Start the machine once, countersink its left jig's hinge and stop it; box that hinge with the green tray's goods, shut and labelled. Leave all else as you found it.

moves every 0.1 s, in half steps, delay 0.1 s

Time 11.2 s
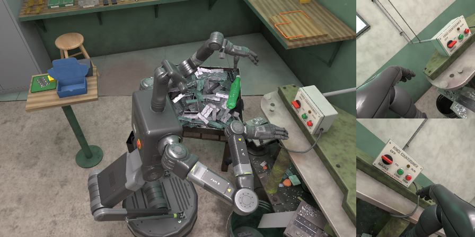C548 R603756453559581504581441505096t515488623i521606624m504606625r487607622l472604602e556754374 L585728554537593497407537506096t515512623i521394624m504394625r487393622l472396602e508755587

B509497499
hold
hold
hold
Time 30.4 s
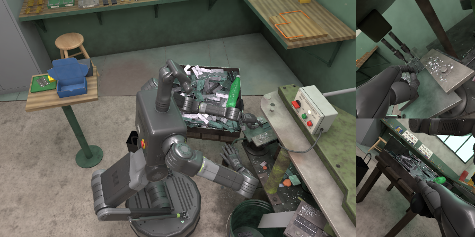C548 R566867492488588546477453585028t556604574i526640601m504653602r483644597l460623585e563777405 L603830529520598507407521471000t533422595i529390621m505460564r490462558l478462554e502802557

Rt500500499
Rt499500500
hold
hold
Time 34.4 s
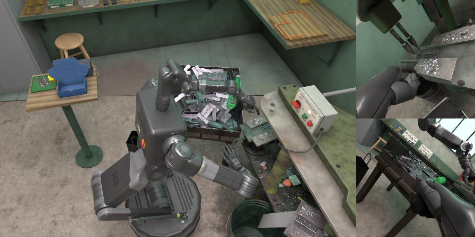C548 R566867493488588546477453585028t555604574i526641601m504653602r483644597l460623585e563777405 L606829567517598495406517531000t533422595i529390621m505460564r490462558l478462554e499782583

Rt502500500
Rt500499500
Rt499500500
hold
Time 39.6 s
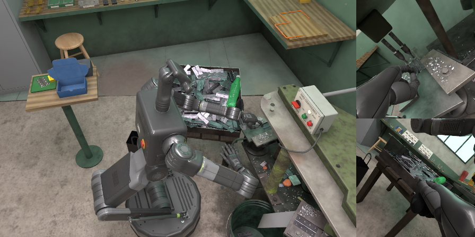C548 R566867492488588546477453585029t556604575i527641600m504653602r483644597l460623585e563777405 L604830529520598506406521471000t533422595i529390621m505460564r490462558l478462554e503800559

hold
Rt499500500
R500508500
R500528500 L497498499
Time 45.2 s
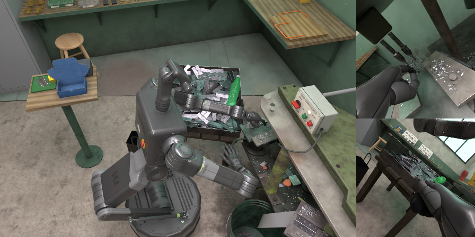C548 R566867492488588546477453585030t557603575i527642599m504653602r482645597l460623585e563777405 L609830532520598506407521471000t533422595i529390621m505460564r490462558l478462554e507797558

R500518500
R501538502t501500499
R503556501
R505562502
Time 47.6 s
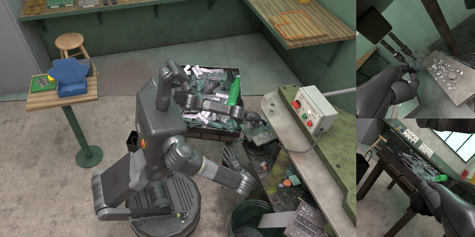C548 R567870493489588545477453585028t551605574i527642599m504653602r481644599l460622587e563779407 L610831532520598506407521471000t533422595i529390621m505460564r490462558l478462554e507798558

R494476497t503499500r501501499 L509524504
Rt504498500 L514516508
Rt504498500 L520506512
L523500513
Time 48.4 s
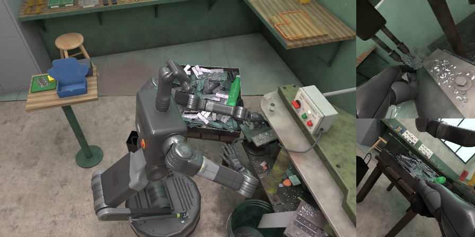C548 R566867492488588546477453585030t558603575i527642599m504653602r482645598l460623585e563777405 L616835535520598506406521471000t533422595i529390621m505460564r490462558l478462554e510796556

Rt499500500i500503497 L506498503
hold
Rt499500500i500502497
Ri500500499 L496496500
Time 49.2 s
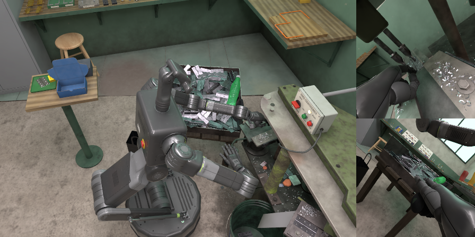C548 R566867492488588546477453585030t557603574i527644597m504653602r482645598l460623585e563777405 L616832535520598506407521471000t533422595i529390621m505460564r490462558l478462554e510796556

L494482497
Rt498501500 L497494499
hold
hold
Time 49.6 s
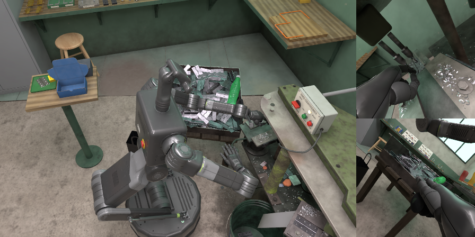C548 R566867492488588546477453585029t555604574i527643597m504653602r482645598l460623585e563777405 L615830534520598506407521471000t533422595i529390621m505460564r490462558l478462554e510795557

Rt499500500
hold
R501514502t500499500
R501534502
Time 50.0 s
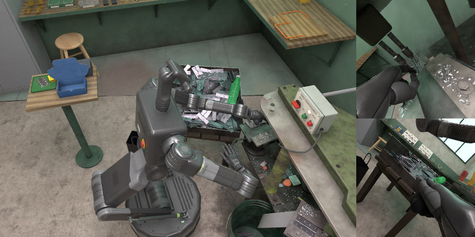C548 R566867493488588546477453585029t553604574i527643597m504653602r482645598l460623585e563777405 L615830534520598506407521471000t533422595i529390621m505460564r490462558l478462554e510795557

R500552500t502499501
R502560499t504498501
R504562500t502499501
R510560501t499500500
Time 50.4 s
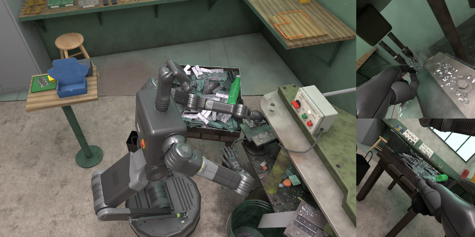C548 R567877493488588546477453585031t557603574i527643597m504653602r482645598l460623585e560784411 L615830534520598506407521471000t533422595i529390621m505460564r490462558l478462554e510795557

R510554501t499500500l501498502
R509546500t498501500r500499501
R506536499t500501500r499499500l500499501
Rt494503499
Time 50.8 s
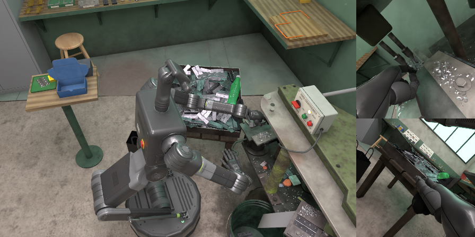C548 R568883494490587548476452584031t558603574i527643597m504653602r483646597l460623585e556790416 L615830534520598506407521471000t533422595i529390621m505460564r490462558l478462554e510795557

Rl500499500
Rt494502500r499499501
Rt496501500l500498502
Rt496501501l500501500
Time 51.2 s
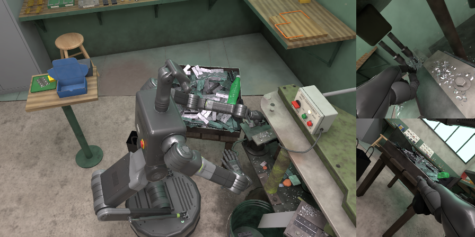C548 R569883493490588547476452584028t553605573i527643597m504653602r483645596l460623584e556791416 L615830534520598506407521471000t533422595i529390621m505460564r490462558l478462554e510795557

hold
Rl501498502
Rr498499502l501497504
R498508496t498500500l501496504
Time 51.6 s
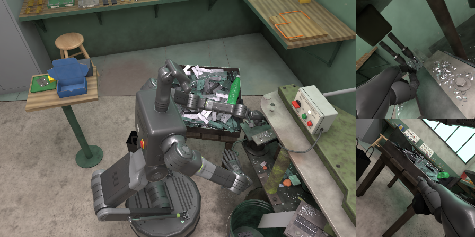C548 R569883494490588547476452584028t551606574i527643597m504653602r483646596l460624584e556791416 L615830534520598506407521471000t533422595i529390621m505460564r490462558l478462554e510795557

R493484495
R490460494r499498503l501497503
R488442495l501497503
R491438496t500500501r500500501l500501500e528448468 L497500499
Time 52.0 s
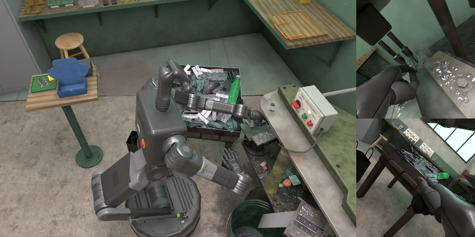C548 R567875493489588546477453585028t549606574i527643597m504653602r481644598l461620588e560785410 L615830534520598506407521471000t533422595i529390621m505460564r490462558l478462554e510795557

R491438496r501500500 L498512501
R494448497r501500499l499503498 L504524503
R495470498r501500500 L509526504
Rr501500500 L513518507
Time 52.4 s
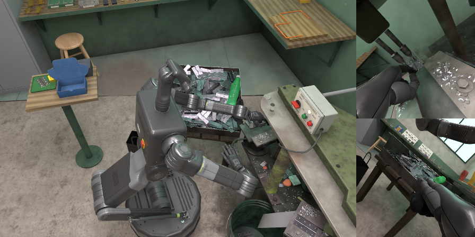C548 R566867492488588545477453585028t549606575i527643597m504653602r482642601l460623586e564776405 L616834535520598506406521471000t533422595i529390621m505460564r490462558l478462554e510796556

Rt501500500r500499500l500501498 L517508511
Rl500501498 L523500513
Rt502499500r500499500 L522496511
Rt503498500r500505493 L518496508
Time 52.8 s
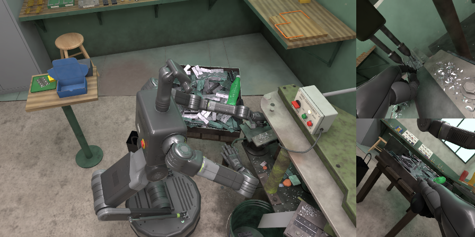C548 R566867492488588546477453585028t550606575i527643597m504653602r483638605l460621587e563776405 L620835537520598506406521471000t533422595i529390621m505460564r490462558l478462554e513794554

Rl500502498 L511498508
Rr499506493 L508498507
Rt502499500l500502497 L507498505
Rt502500500l499502498
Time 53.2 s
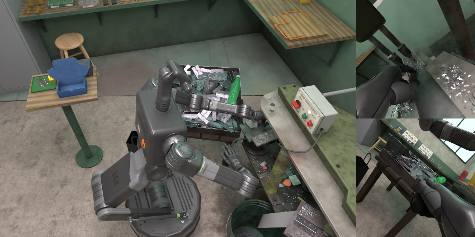C548 R566867492488588546477453585030t553604574i527643597m504653602r483642601l460623586e563776405 L623835538520598506406521471000t533422595i529390621m505460564r490462558l478462554e514793553

Rt503499500 L501498502
Rt501500500 L497496499
Rt499501500r500499500 L492492498
R500506500t499500500r500503496l500499501 L488484495e497498511
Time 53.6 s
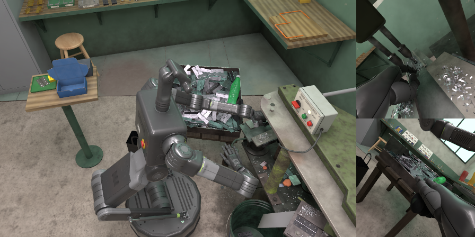C548 R566867492488588546477453585030t555604575i527643597m504653602r483640603l460624584e563776405 L622834538520598506407521471000t533422595i529390621m505460564r490462558l478462554e514793553

R500526500t497501499 L485472494
R503544501t496502499 L488468495
R502560499t498501500 L492480498
R504562500t498501500
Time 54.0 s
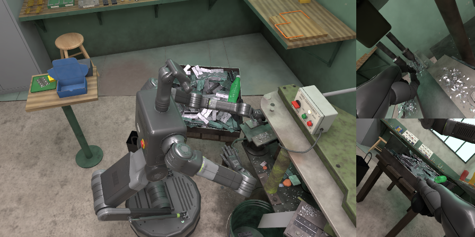C548 R566874493488588546477453585029t554605573i527643597m504653602r483642601l460623585e561781408 L620830537520598506407521471000t533422595i529390621m505460564r490462558l478462554e514792556

R510562501t496501500
R513556502
R513548502
R509540500r498502496l501499501
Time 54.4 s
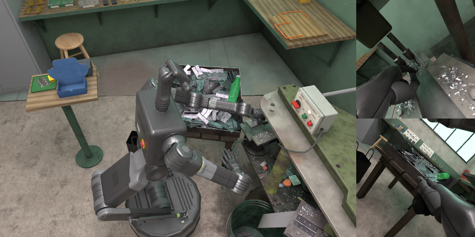C548 R568881493489587547476452584028t551605573i527643597m504653602r484644599l459624584e557789415 L620830537520598506407521471000t533422595i529390621m505460564r490462558l478462554e514792556

R508532498r497502497l501499501
R505526497r497501497
Rt499500501r497501497l501499501
Rr496500497
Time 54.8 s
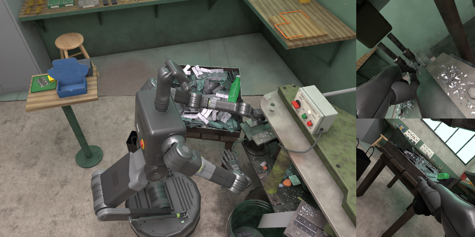C548 R568883494491587548475451584028t551605574i527643597m504653602r484645597l460623584e556791416 L620830537520598506407521471000t533422595i529390621m505460564r490462558l478462554e514792555

Rt498500501l501499502
hold
Rr498502496
Rt498501500r499500501
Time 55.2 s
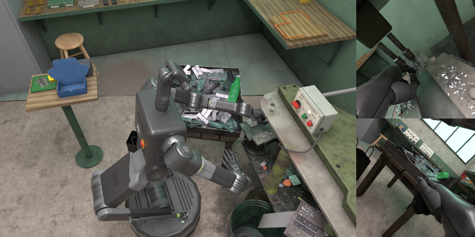C548 R569883494491588547476452584029t551605574i527643597m504653602r481646594l460625583e556791416 L620830537520598506407521471000t533422595i529390621m505460564r490462558l478462554e514792555

Rr500499502l500497503
Rt498501500r501498503l500497504 L503500501
Rr501498503l500496504
hold
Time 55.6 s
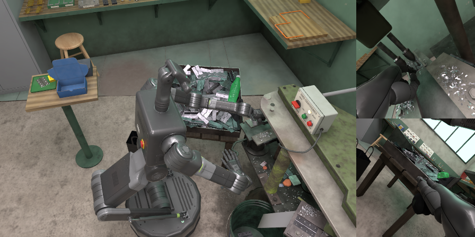C548 R569883494490588547476452584028t552605574i527643597m504653602r481645596l461624584e556791416 L621830537520598506407521471000t533422595i529390621m505460564r490462558l478462554e514792555

Rr501499502
Rr500501500l499497503
Rl499498502
Rr500498503
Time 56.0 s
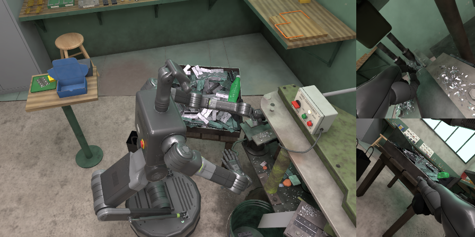C548 R569883494490588547476452584028t551605574i527643597m504653602r482647594l461621586e556791416 L621830537520598506407521471000t533422595i529390621m505460564r490462558l478462554e514792555

R500514496 L498498501
R494494494r501496505l499499502 L488496495
R490468494r501496504 L476494490
R487444493r501497504 L467490486
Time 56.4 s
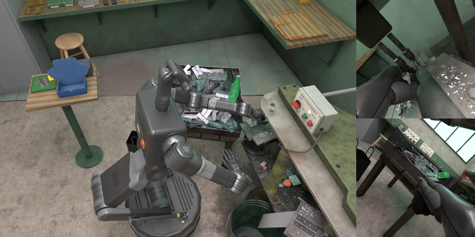C548 R568881493490588546476453585028t550606574i527643597m504653602r483644599l460621587e558788413 L619830536520598506406521471000t533422595i529390621m505460564r490462558l478462554e513793556

R490430494e532442462 L461486487
R493424495r500501499l500501498 L447482495
R494426497r499502498l500502497 L434480504
R495450498r499502497 L448484508
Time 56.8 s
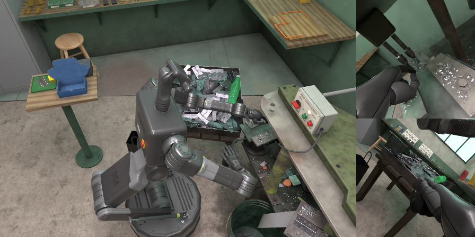C548 R566865492489589545477454586028t549606574i527643597m504653602r482645598l460622586e564776405 L608826535520598506407521471000t533422595i529390621m505460564r490462558l478462554e506796561

Rt504498501 L473490506
Rt506498500
R499498498r500499500
Rt503499500r500499500
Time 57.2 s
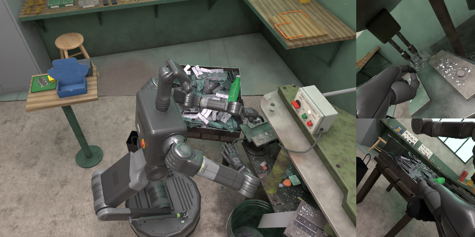C548 R566864493488588546477453585029t554604574i527643597m504653602r482641602l460622585e564774404 L606826536520598506407521471000t533422595i529390621m505460564r490462558l478462554e504797562

Rr500503496
Rt501500500r500505494
hold
hold
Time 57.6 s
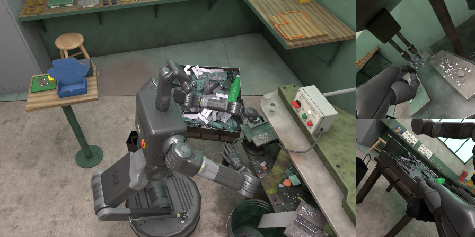C548 R566864492488588546477453585030t556604574i527643597m504653602r483641602l460622585e564774404 L606826536520598506407521471000t533422595i529390621m505460564r490462558l478462554e504797562

R497456481500512500500 L479490512499504503500
R492414461500524500500 L461480524498508505500e477490540
R492384448500534500500 L448472533499510507500
R485386449500534500500 L446472530499512507500
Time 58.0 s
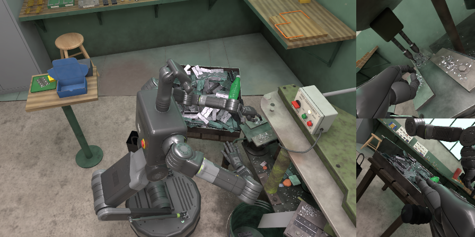C548 R565851487495588547489453588030t556604574i527643597m504653602r483642602l460622585e562767388 L600823539518598505405518475000t533422595i529390621m505460564r490462558l478462554e500796569

R489388451500534500500 L447474532498510508500
R489388451500532500500 L448474533498510508500
R495388453500532500500 L448474533499510510500
R499390453501534502500 L448474533499512510500
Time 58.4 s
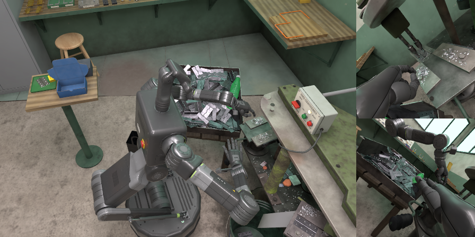C548 R564829477505588546508453588030t556604574i527643597m504653602r483642602l460622585e550761366 L590818546513599503403513482000t533422595i529390621m505460564r490462558l478462554e493793577

R508396457503534501500 L449476535498510508500
R515406460502534499500 L451478536498510508500
R523416467499536498500 L453482539498510508500
R527424471500536500500 L455482543498512508500
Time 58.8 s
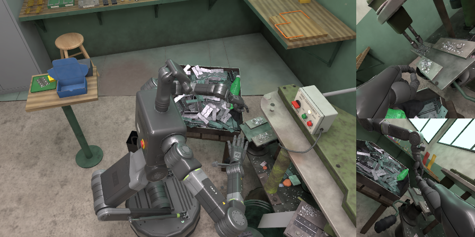C548 R567810469516588544529453583030t556604574i527643597m504653602r483642602l460622585e536759353 L581814553507600502401508489000t533422595i529390621m505460564r490462558l478462554e486789585

R534428474500536500500 L452486549498512505500
R537430475500536500500 L449488553499514503500
R540430478500536500500 L450492559500514500500e433462544
R542430477502536499500 L454496562500514500500
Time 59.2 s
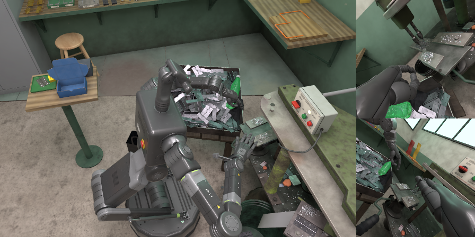C548 R575797463526588539549453574030t556604574i527643597m504653602r483642602l460622585e533757350 L572812563505600501400505498000t533422595i529390621m505460564r490462558l478462554e475783593

R545430478501538497500 L456498565500514500500
R545432478499538498500 L456500565498516501500
R545434478499536498500 L455500568500516500500
R546434479500536500500 L455500568500514500500
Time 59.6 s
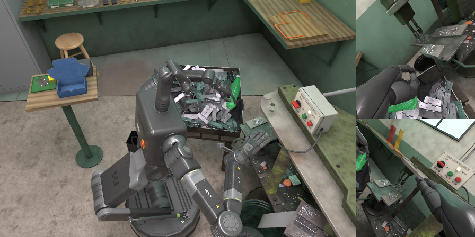C548 R584784458535588531565453559030t556604574i527643597m504653602r483642602l460622585e534755351 L563812576505600500400505508000t533422595i529390621m505460564r490462558l478462554e462775600

R548438483500536500500 L457500567500514500500
R551442488500536500500 L456500565500514500500
R560448492499526498500e541500532 L456500565500516500500
R568452499499516498500e538494532 L456500565500516500500
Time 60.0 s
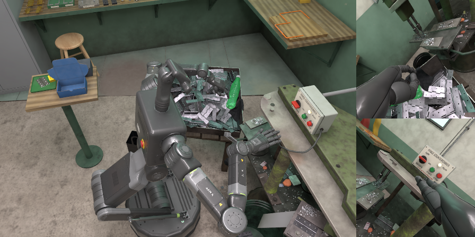C548 R594773456541588523577453543030t556604574i527643597m504653602r483642602l460622585e542756356 L555812589505600500402505518000t533422595i529390621m505460564r490462558l478462554e452766603

R578458505 L459500566500514500500
R582466512 L457502567500514500500
R587472516500500500500 L456502565498514501500
R585474517 L456500565500516500500
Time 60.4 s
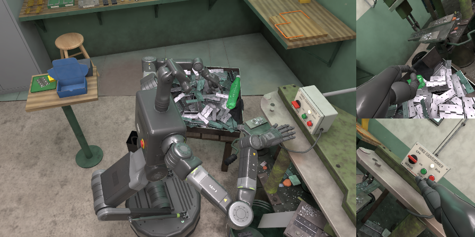C548 R610766457542588521578453541030t556604574i527643597m504653602r483642602l460622585e549755363 L547813602505600499404506527000t533422595i529390621m505460564r490462558l478462554e445759604

R569480514 L456498565500516500500
R549488510 L456500565500516500500
R532494505 L456500565500516500500
R524496503 L459500562501514502500
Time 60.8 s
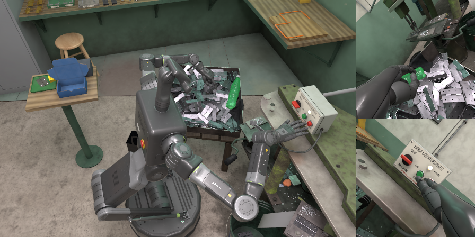C548 R622764460542588521578453541030t556604574i527643597m504653602r483642602l460622585e554756369 L539813615506600498407506537000t533422595i529390621m505460564r490462558l478462554e443756605

R514498501 L472498541501510502500
hold
Rm500501499
hold
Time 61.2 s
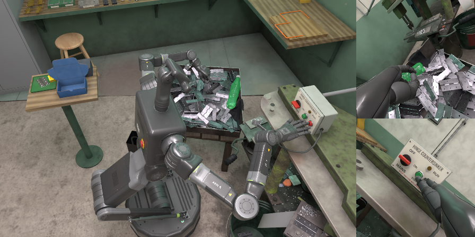C548 R623763460543588522578452541029t556604574i527643597m505652603r483642602l460622585e554756369 L536813621505600498409505541000t533422595i529390621m505460564r490462558l478462554e443757605

hold
Rm499502498
hold
Rm499503497
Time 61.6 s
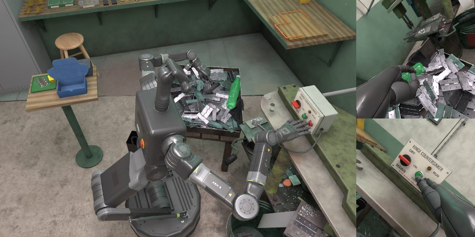C548 R623763460543588522578452541029t556604574i527643597m505652604r483642602l460622585e554756369 L536813621505600498409505541000t533422595i529390621m505460564r490462558l478462554e443757605

hold
Rm499503496
hold
R499500498m499504495
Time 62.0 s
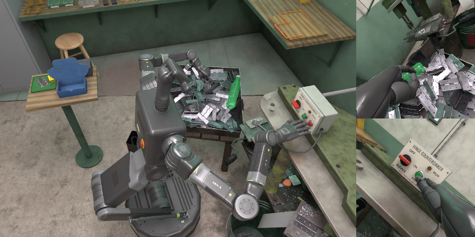C548 R623763460543588522578452541029t556604574i527643597m504652603r483642602l460622585e554756369 L536813621505600498409505541000t533422595i529390621m505460564r490462558l478462554e443757605

R470498491m499504496
R434496484e478486469
R408488478m500502497 L497496499
R401482477499500503500m501500500
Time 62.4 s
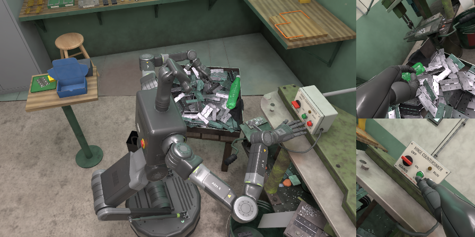C548 R614763458542588522578452541031t556604574i527643597m504656599r483642602l460622585e551755365 L536814621505600498409505541000t533422595i529390621m505460564r490462558l478462554e443757605

R399464483495500507500m501498502
R397450488492500514500
R397436491492498518500m500498502
R400432493490498519500
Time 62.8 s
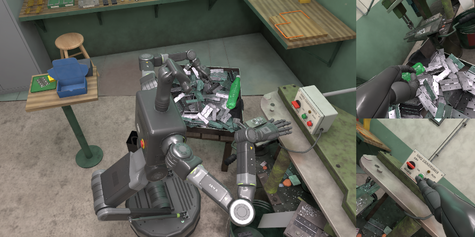C548 R592753456535592518581461543030t556604574i527643597m505654602r483642602l460622585e549749362 L536813621505600498409505541000t533422595i529390621m505460564r490462558l478462554e443757605

R430450493
R466476496495500507500
hold
R499498498
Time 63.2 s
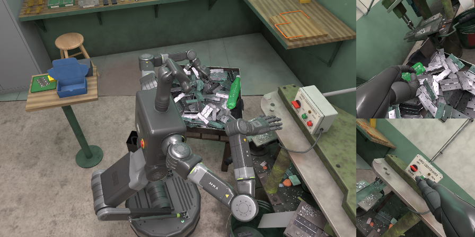C548 R585749455531594515583466544030t556604574i527643597m505653602r483642602l460622585e552745365 L536813621505600498409505541000t533422595i529390621m505460564r490462558l478462554e443757605

hold
Lt500501501
Lt499514514i496501501m500500501r500500501
Lt495537527i492502502m500499504r500500502l500500501
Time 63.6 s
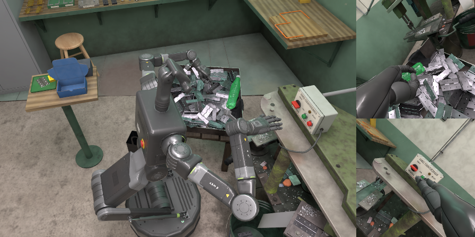C548 R585749455530594515583466544030t556604574i527643597m505653602r483642602l460622585e552745365 L536813621505600498409505541000t533425599i528390621m505460565r490462558l478462554e443757605

Lt489573527i490504502m501498507r500500503l501499503
Lt487570515i492504502r500498506
Lt487549501i494503501m500498505l501500502
Lt492524495i497501500m500498504l500500502
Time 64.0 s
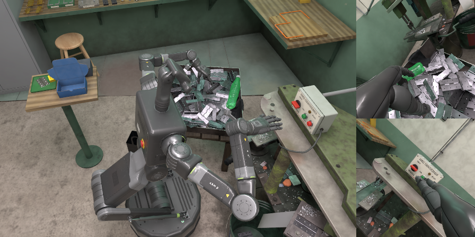C548 R585749455530594515583466544030t556604574i527643597m505653602r483642602l460622585e552745365 L536813621505600498409505541062t519502626i516394624m506458572r490461564l479462557e443757605

Lt496510497
Lr500500501
Ll500499501
B501500498
B506502489
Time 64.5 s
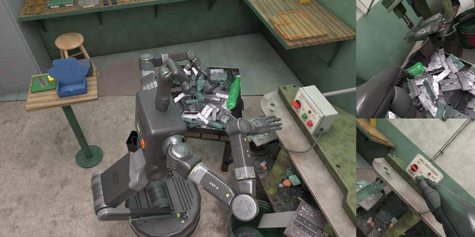C548 R585749455531594515583466544030t556604574i527643597m505653602r483642602l460622585e552745365 L536813621505600498409505541070t515512623i515398625m506456575r490460566l478461559e443757605

B513505475
B521509460
B528511447
B534513437
